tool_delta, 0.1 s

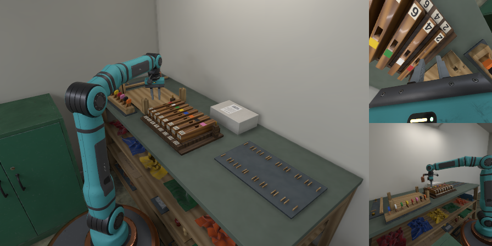R -177 612 1328, 1 100 0, -100 1 -3, 29. Base. Camera 1610, 0 51 86, 100 1 0

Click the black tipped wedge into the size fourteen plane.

R480537498499500456500 B500500500
